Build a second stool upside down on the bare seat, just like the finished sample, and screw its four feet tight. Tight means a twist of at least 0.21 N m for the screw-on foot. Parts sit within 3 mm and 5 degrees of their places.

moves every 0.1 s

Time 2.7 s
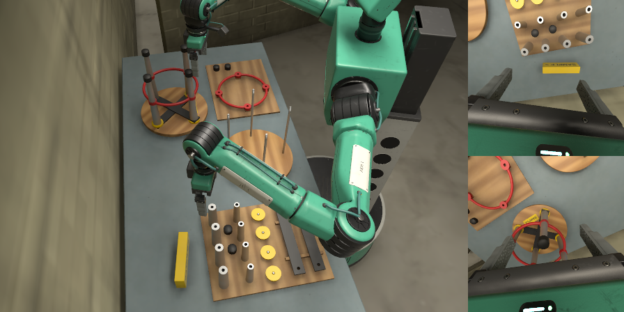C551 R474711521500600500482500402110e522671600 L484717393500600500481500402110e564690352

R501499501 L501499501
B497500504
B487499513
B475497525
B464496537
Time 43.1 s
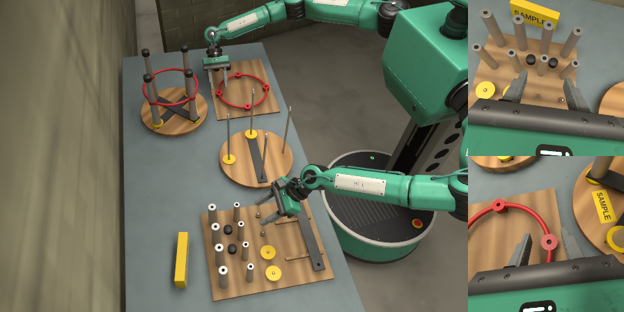C551 R487777564513570430402500482049e569717625 L522759399430571489484499599061e636680367

L515536462500495500500e511526489
L514537465500495500500
L512535469500496500500
L509528479500497500500
L505520489500497501500
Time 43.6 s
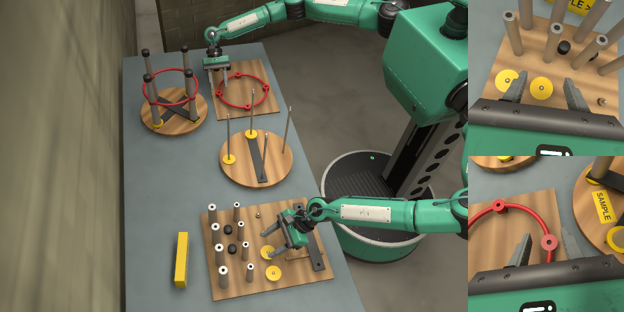C551 R487777564513570430402500482049e569717625 L527777384431571484476499597061e641692362

L502510497
L502502499
hold
hold
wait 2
L500499500
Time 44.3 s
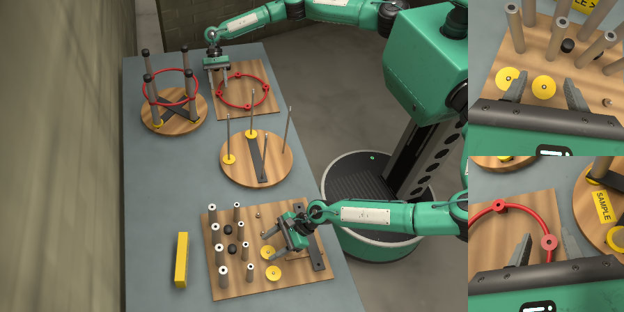C551 R487777564513570430402500482049e569717625 L527779383431571483475499597061e641694362

L500499501
hold
hold
hold
L501503500
L501507501
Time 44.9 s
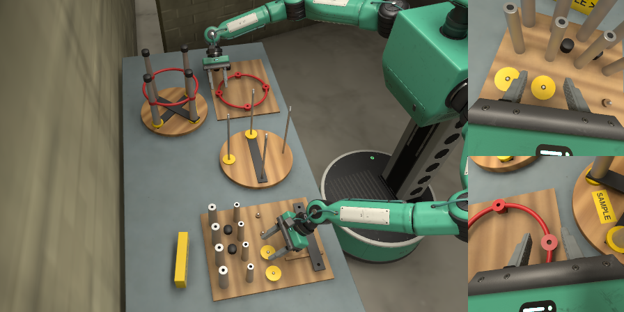C551 R487777564513570430402500482049e569717625 L527780383431571483475499597061e641695362

L501512501
L501515500
L501514500
L501509500
hold
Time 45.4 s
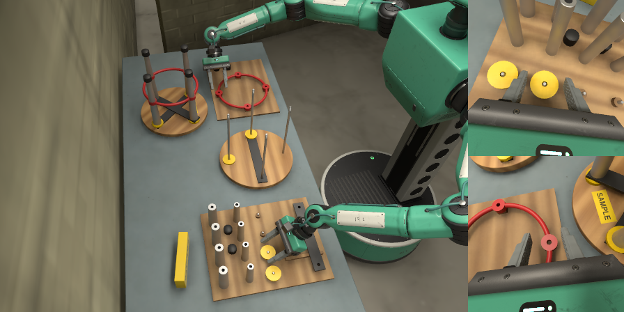C551 R487777564513570430402500482049e569717625 L527787384431571483475499597061e639699363

L501500500
L501499500
L501499500500500500460
L501499500500500500460
L501499500500500500460
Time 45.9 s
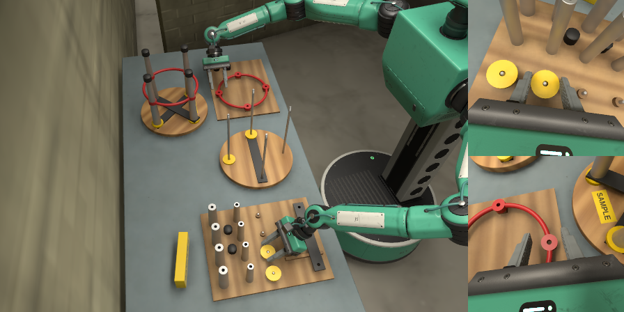C551 R487777564513570430402500482049e569717625 L527787384431571483475499597047e639699363

L501499500500500500490
L501495500500500500490
L501487500500500500490
L501476502500501500500
L500466508500503500500
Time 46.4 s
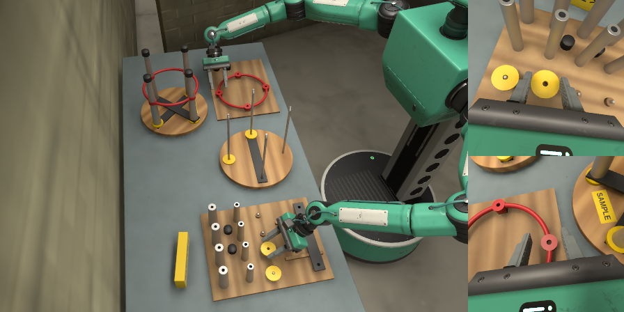C551 R487777564513570430402500482049e569717625 L527780384431571484476499597047e640696362

L498460517500504500500
L497458526500505500500
L496458532500505500500
L496461535500505500500e491473509
L495461537500505500500e489473511
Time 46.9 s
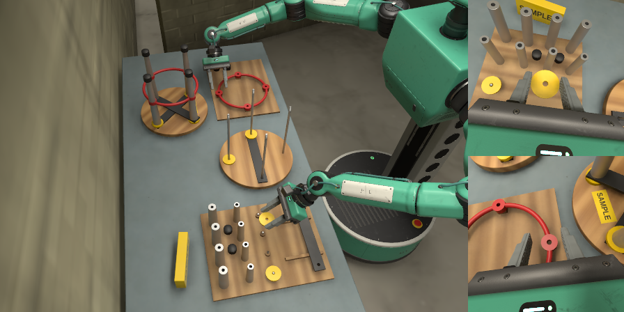C551 R487777564513570430402500482049e569717625 L525758400430571490486499599047e640682364

L496461537500505500500e489478511
L496462538500505500500
L496462537500506500500
L495462538500506500500
L495462538500505500500
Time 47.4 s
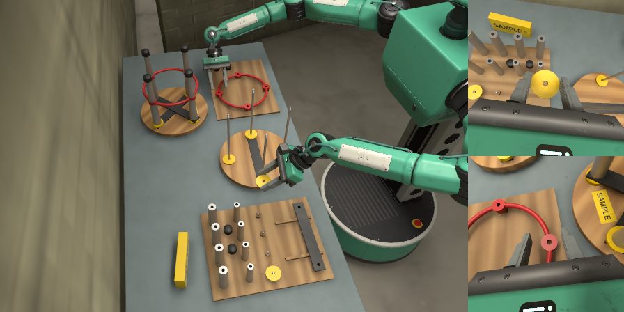C551 R487777564513570430402500482049e569717625 L523737421429571497496500600047e635670370

L496464538500505500500
L496465540501506500500
L495470542500506500500e484481520
L495476543500506500500e481483523
L495484538500505500500
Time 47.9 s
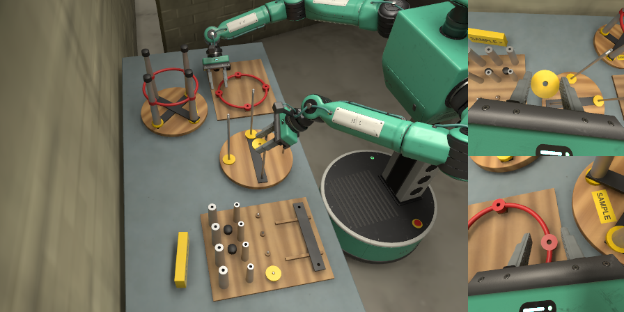C551 R487777564513570430402500482049e569717625 L520722444430571505507500600047e628659380

L497494528
L499499516501502501500
hold
L502499500
L502499500500500500500
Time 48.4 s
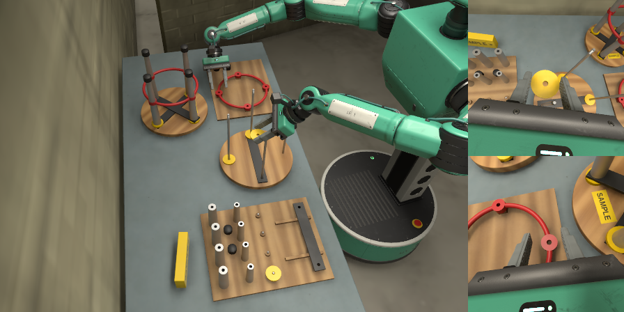C551 R487777564513570430402500482049e569717625 L519721450430571507509499600047e624659384

hold
L505500502
L512500506500500499500
L516501509
L517502511
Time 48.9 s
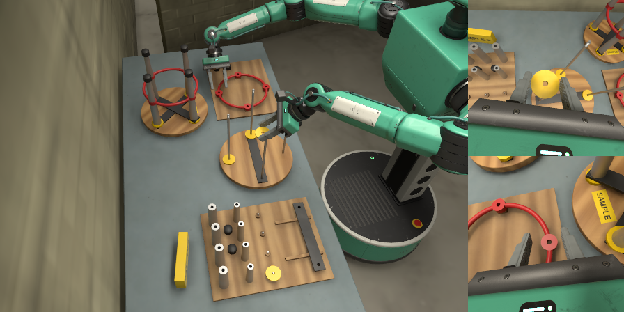C551 R487777564513570430402500482049e569717625 L524722453430571507509499600047e625658384

L513504508
L508506504
L503508500
L501510499
L501515499
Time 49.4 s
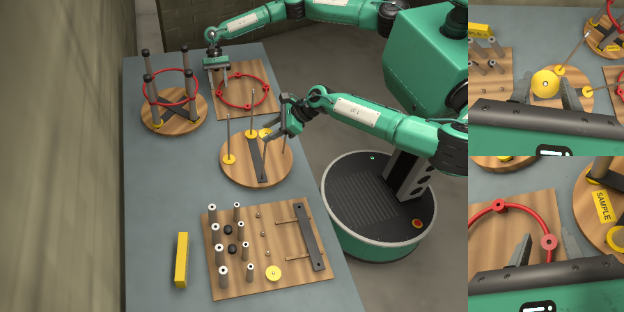C551 R487777564513570430402500482049e569717625 L527727455430571507509499600047e624660384

L502522500e493510501
L502530500
L501539500
L501545499
L501547499
